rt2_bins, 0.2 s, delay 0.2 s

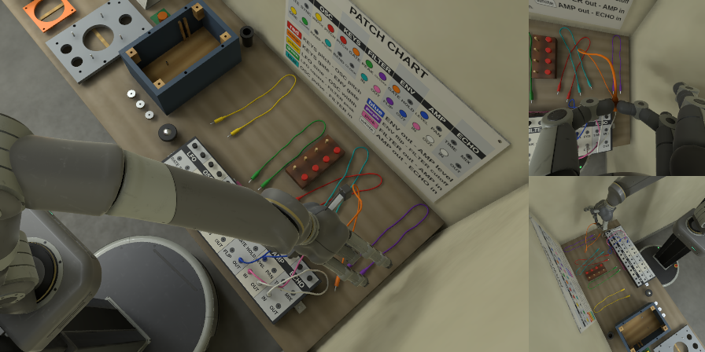R 536 -415 268, 38 -31 -87, -19 -95 26, 3, tips 0 -16 159, 30 101 174, 0 10 159, -30 94 176. Base. Camera 311 -425 1184, 23 22 -95, 66 -75 -2

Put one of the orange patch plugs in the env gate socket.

0 124 131 161 121 96 104 255 128 131 125 128 127 128 128 124 124 128 128 128 128 128 128
